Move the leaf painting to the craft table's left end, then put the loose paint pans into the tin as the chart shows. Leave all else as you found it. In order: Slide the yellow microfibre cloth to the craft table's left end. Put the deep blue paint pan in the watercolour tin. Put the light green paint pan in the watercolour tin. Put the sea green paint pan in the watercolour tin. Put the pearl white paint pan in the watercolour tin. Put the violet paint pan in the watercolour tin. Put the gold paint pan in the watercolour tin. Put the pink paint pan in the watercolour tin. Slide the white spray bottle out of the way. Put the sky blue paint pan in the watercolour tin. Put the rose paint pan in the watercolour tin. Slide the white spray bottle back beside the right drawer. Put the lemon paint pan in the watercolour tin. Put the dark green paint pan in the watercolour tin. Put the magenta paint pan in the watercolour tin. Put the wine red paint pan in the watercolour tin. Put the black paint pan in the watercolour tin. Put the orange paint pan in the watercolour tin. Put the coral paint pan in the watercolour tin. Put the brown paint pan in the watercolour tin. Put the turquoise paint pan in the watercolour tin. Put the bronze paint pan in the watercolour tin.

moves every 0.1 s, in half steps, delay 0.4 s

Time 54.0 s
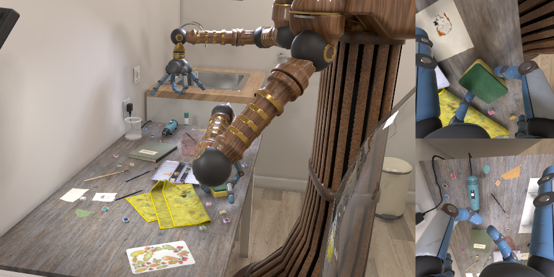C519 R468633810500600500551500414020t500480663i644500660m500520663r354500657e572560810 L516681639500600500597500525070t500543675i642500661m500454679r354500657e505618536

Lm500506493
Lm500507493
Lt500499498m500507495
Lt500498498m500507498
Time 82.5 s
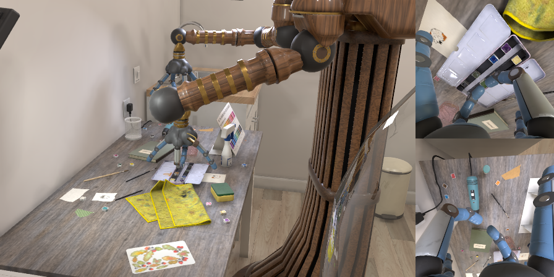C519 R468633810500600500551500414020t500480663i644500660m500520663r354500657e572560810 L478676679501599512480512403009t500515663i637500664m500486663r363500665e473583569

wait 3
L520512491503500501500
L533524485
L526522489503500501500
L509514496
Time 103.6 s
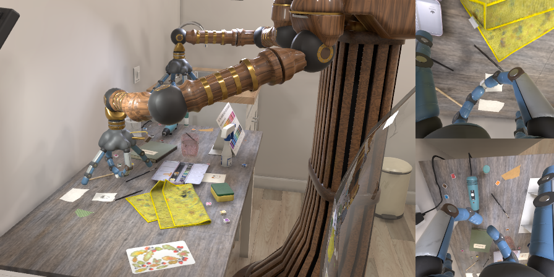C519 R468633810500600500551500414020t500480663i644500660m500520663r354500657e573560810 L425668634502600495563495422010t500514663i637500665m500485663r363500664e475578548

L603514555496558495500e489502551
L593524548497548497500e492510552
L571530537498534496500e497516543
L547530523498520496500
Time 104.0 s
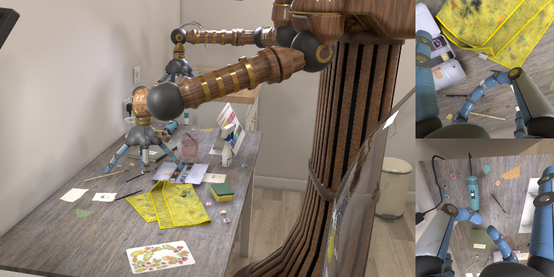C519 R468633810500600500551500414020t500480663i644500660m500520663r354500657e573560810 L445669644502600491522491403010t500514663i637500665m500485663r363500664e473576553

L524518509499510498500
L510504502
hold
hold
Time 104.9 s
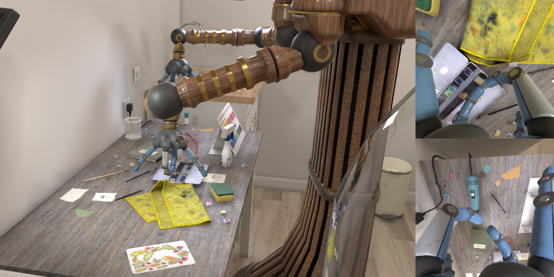C519 R468633810500600500551500414020t500480663i644500660m500520663r354500657e572560810 L468676656500599487480488403010t500514663i637500665m500485663r363500664e472579564

L515520500472500501500
L507514501
L503510501
L503506501504500500500
L504504498519500498500e504506463
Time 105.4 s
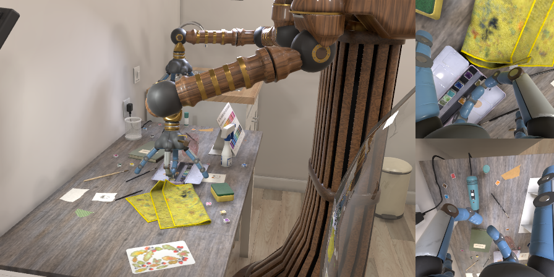C519 R468632810500600500551500414020t500480663i644500660m500520663r354500657e573560810 L469679656500597475481475405009t500514663i637500665m500485663r363500664e471579574

L502504495531500495500
L498502495523500497500
L495500498
L496500502
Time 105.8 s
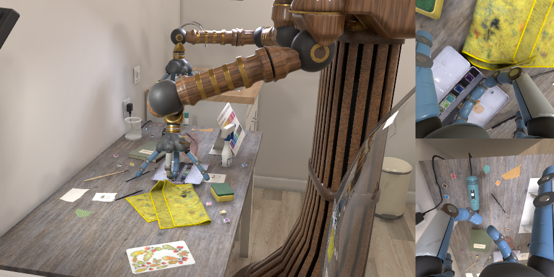C519 R468633810500600500551500414020t500480663i644500660m500520663r354500657e572560810 L470681656500596471481471406010t500514663i637500665m500485663r363500664e472581577

L498500501
L499500498m500501500r501500501
L501502497502500499500
L502502495507500501500
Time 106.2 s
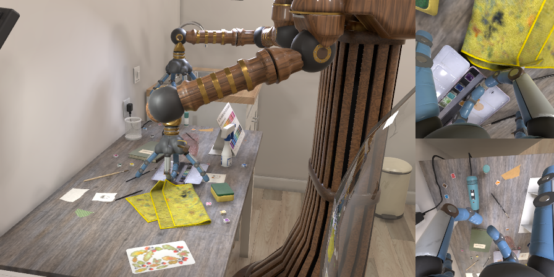C519 R468632810500600500551500414020t500480663i644500660m500520663r354500657e573560810 L469682656502599485480486403010t500515663i637500665m500485662r363500664e473582567

L502502495511500504500
L504500494507500506500
L505500496502500505500
L505500496
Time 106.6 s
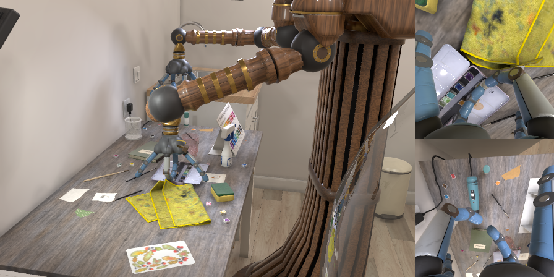C519 R468633810500600500551500414020t500480663i644500660m500520663r354500657e572560810 L469682657502599486480486403010t500515663i637500665m500485662r363500665e473582566

L503500497501500502500
hold
hold
hold
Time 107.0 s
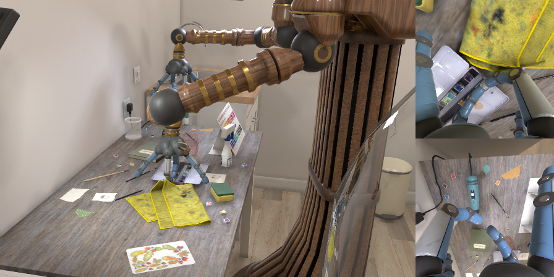C519 R468632810500600500551500414020t500480663i644500660m500520663r354500657e572560810 L469682656499600491481491402010t500515663i637500665m500485663r364500665e474583562

hold
hold
L501500497
hold
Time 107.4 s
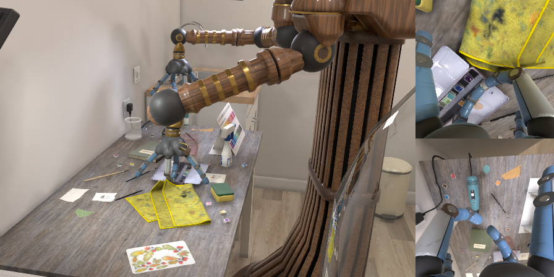C519 R468633810500600500551500414020t500480663i644500660m500520663r354500657e572560810 L469682656498600491481491402010t500515663i637500665m500485663r364500665e474583562

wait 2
Lt500498499m500501500
Lt500499500m500501500
Lt500501500m500499500
Lt500502500m500498500
Lt500503500m500497500
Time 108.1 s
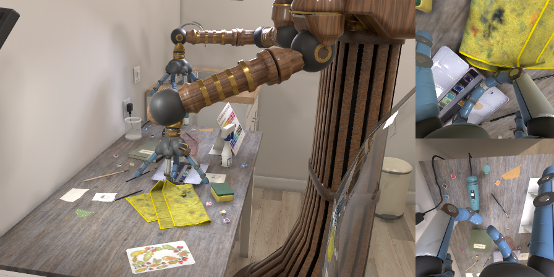C519 R468633810500600500551500414020t500480663i644500660m500520663r354500657e572560810 L469682656498600491481491402010t500515663i637500665m500485663r364500665e474583562

Lt500504500m500496500
Lt500505500
Lt500505500
Lt500502500i504500497m500499500r496500497
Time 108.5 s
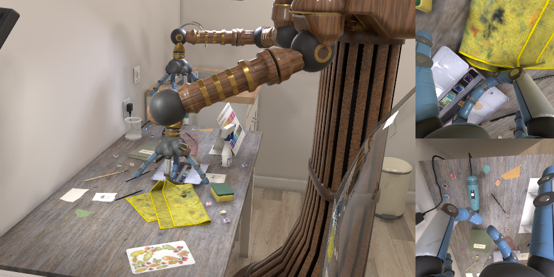C519 R468633810500600500551500414020t500480663i644500660m500520663r354500657e572560810 L469683656498600491481491402012t500515663i637500665m500484663r364500665e474583562

Li506500495r494500495
L502494499t500499500i507500495r493500494
L504482498i505500496r494500495
L504468494
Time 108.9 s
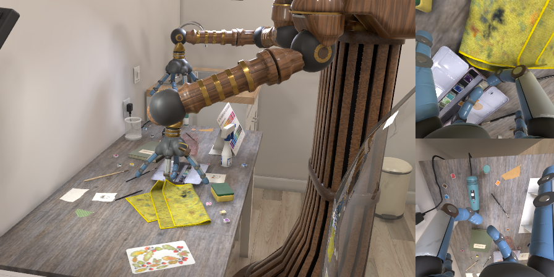C519 R468633810500600500551500414020t500480663i644500660m500520663r354500657e572560810 L469683656498600491481491402021t500521663i637500664m500481663r363500665e474583562

L508448488i501500499e491470489
L521442469
L544456437i501500499
L562476407
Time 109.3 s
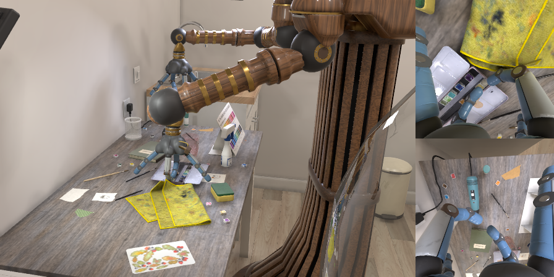C519 R468633810500600500551500414020t500480663i644500660m500520663r354500657e572560810 L470680656498600491481491402021t500520663i645500659m500480663r356500659e474583561

L572490396e528492409
L574498395499504498500e532488409
L574502395499510498500e537484410
L571502394500522500500
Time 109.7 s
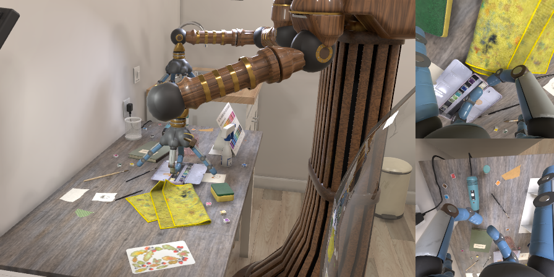C519 R468633810500600500551500414020t500480663i644500660m500520663r354500657e572560810 L476670646497600491481491402021t500520663i645500658m500480663r354500658e474577552

L571500394504542500500
L572500396506558499500
L571500399508564499500e553424407
L568500400508562499500
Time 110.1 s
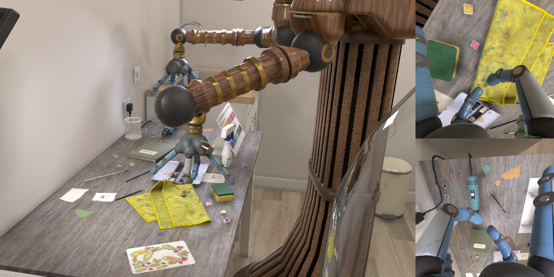C519 R468632810500600500551500414020t500480663i644500660m500520663r354500657e572560810 L490669626497600492477492403021t500520663i646500658m500480663r354500658e481574531

L566502403507556497500
L561508410505544496500
L544516430503526497500
L523512464
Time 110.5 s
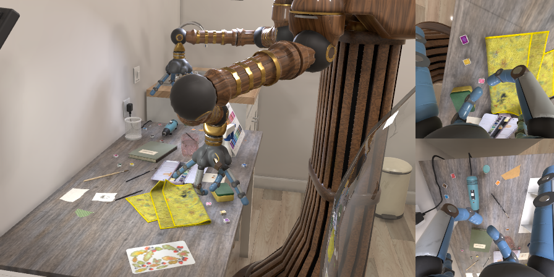C519 R468632810500600500551500414020t500480663i644500660m500520663r354500657e572560810 L505669603494600499441496419021t500520663i646500657m500480663r354500658e493562508

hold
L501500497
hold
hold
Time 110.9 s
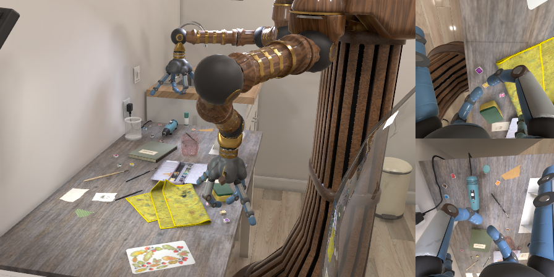C519 R468632810500600500551500414020t500480663i644500660m500520663r354500657e572560810 L518672584496600506417500444021t500520663i646500657m500480663r354500658e506548492

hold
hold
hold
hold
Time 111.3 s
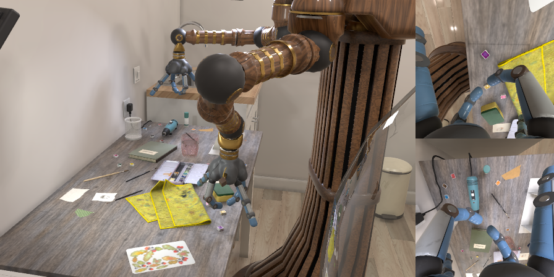C519 R468633810500600500551500414020t500480663i644500660m500520663r354500657e572560810 L518672584497600505417500444021t500520663i646500657m500480663r354500658e507548492

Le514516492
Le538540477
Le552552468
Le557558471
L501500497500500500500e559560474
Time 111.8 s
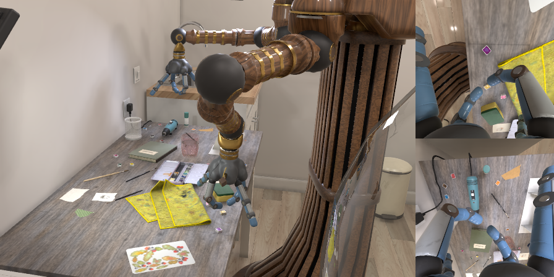C519 R468633810500600500551500414020t500480663i644500660m500520663r354500657e572560810 L518672584497600505417500444021t500520663i646500657m500480663r354500658e507548492

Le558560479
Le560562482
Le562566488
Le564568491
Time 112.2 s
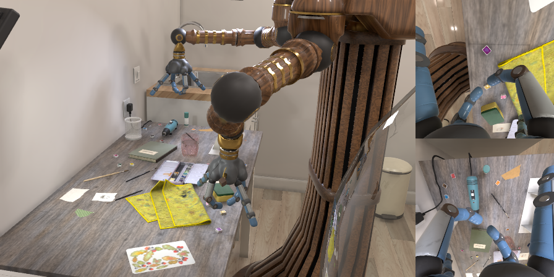C519 R468632810500600500551500414020t500480663i644500660m500520663r354500657e572560810 L518672584497600505417501444021t500520663i646500657m500480663r354500658e518558485

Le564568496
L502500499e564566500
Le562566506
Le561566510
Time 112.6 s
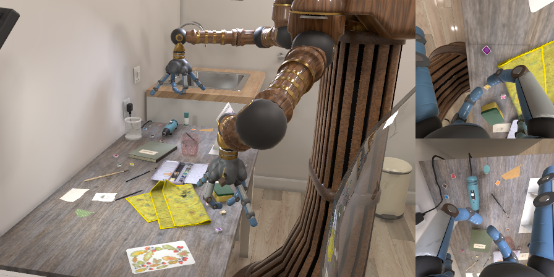C519 R468633810500600500551500414020t500480663i644500660m500520663r354500657e572560810 L518672583497600505417501444021t500520663i646500657m500480663r354500658e531571481

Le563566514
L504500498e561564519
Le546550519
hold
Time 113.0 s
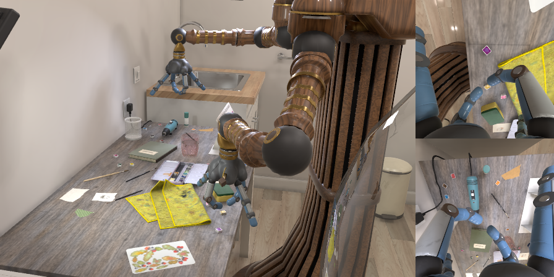C519 R468633810500600500551500414020t500480663i644500660m500520663r354500657e572560810 L518672584497600505417501444021t500520663i646500657m500480663r354500658e546586480

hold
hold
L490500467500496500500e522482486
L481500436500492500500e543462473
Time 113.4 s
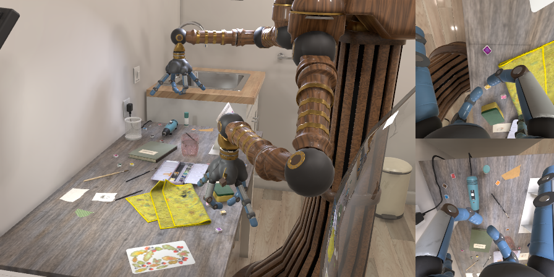C519 R468633810500600500551500414020t500480663i644500660m500520663r354500657e572560810 L518672584497600506417501444021t500520663i646500657m500480663r354500658e559599483

L480500424500490500500e551456471
L481502432500490500500e545466478
L489502459e525478487
hold
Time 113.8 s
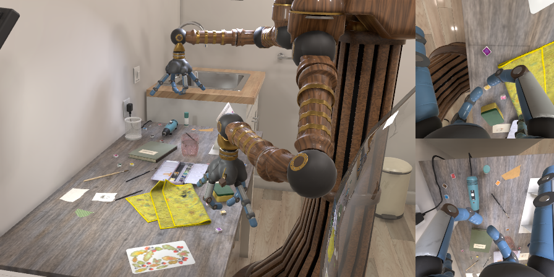C519 R468633810500600500551500414020t500480663i644500660m500520663r354500657e572560810 L517672581497600505418500443021t500520663i646500657m500480663r354500658e561598482

hold
L502500499
hold
hold
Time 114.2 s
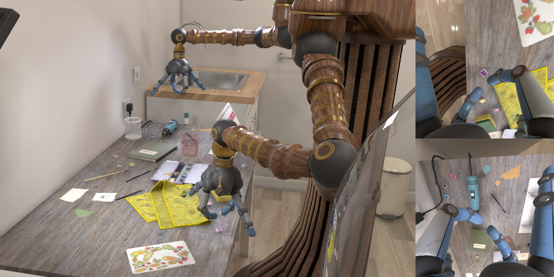C519 R468632810500600500551500414020t500480663i644500660m500520663r354500657e572560810 L513672568497600505422501438021t500520663i646500657m500480663r354500658e570590477

hold
L502518499
L502536499501502502500
L503542497
L503540497500502500500
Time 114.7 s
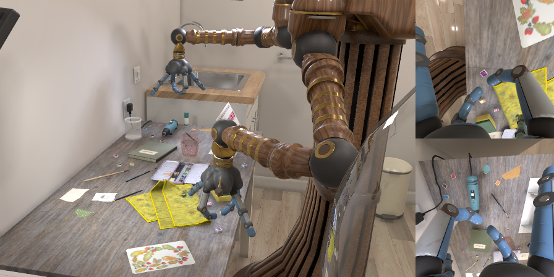C519 R468633810500600500551500414020t500480663i644500660m500520663r354500657e572560810 L513672568497600505422500438021t500520663i646500657m500480663r354500658e570590477

L504534498500502500500e503516507
L502524499
L502512499
hold
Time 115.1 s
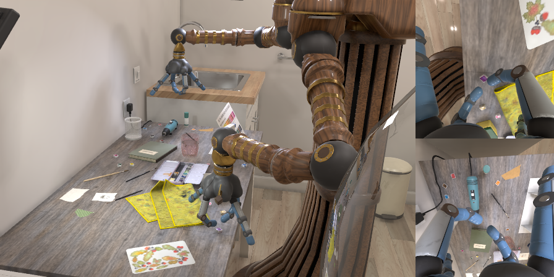C519 R468633810500600500551500414020t500480663i644500660m500520663r354500657e572560810 L513680568497600505421500439021t500520663i646500657m500480663r354500658e571591478

hold
hold
hold
Lt500497500m500503500
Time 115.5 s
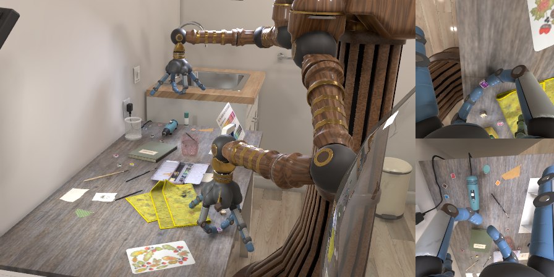C519 R468633810500600500551500414020t500480663i644500660m500520663r354500657e572560810 L513685568497600505421500439021t500520663i646500657m500480663r354500658e571594479

Lt500495500m500505500
Lt500495500
Lt500495500m500505500
Lt500495500m500505500
Lt500499500m500502500
Lt500499498i498500502m500502498r502500502
Li495500504r505500504
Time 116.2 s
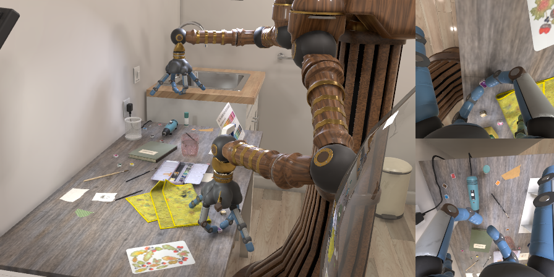C519 R468633810500600500551500414020t500480663i644500660m500520663r354500657e572560810 L513684568497600505421500439011t500515663i646500657m500484663r354500658e571594479

Li493500505r506500505
Li494500505r505500504
Lr504500503
hold
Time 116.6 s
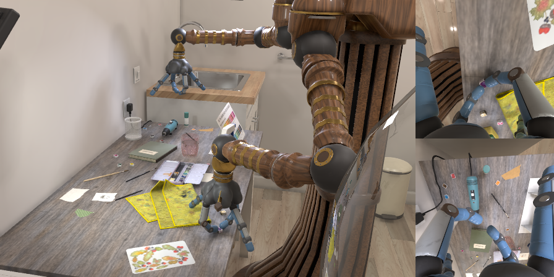C519 R468633810500600500551500414020t500480663i644500660m500520663r354500657e572560810 L513684568497600505421500439010t500514664i646500658m500485664r355500658e571594479

Li498500502
L501498497
L501488497
L502474499500498500500i500500499r501500501
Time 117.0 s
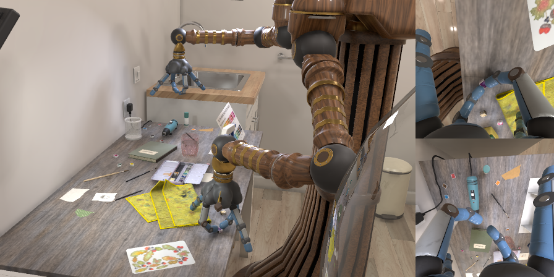C519 R468633810500600500551500414020t500480663i644500660m500520663r354500657e572560810 L513684568497600505421500439010t500514663i639500663m500485663r361500663e571594479

L502454499502482499500
L501438502502462499500i500500499e502496499
L494442520501446497500e475514509
L485456540499438498500
L478476554501434497500e449566542
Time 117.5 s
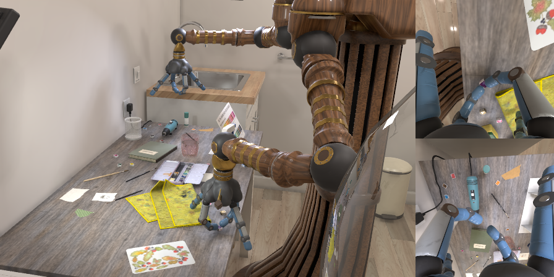C519 R468633810500600500551500414020t500480663i644500660m500520663r354500657e572560810 L513682568497600505421500439010t500514663i637500665m500485663r363500664e571593479

L476492561501434497500e440566546
L478500560501434497500e436556548
L479502557502434499500e443554549
L480500553502436499500e447548548
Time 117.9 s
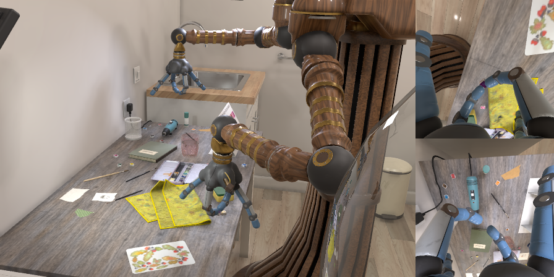C519 R468632810500600500551500414020t500480663i644500660m500520663r354500657e572560810 L511670572496600504449502414010t500514663i637500664m500485663r363500665e569597481

L481500550502436499500e448540547
L481500550503434501500e443524538
L482500549503434501500e431508532
L482500547503436501500e425496529
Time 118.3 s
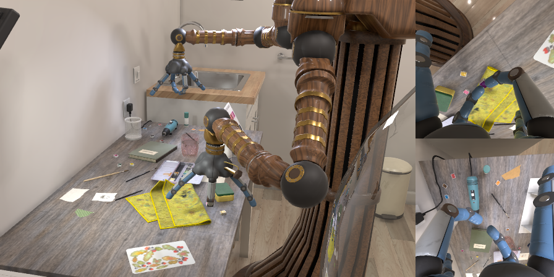C519 R468633810500600500551500414020t500480663i644500660m500520663r354500657e572560810 L506669586496600503498503400010t500514663i637500664m500485663r363500665e557610491

L482498547503436501500e425492529
L482498547503434503500e428490530
L483500547503434503500e429488531
L483500545503434503500e429484533
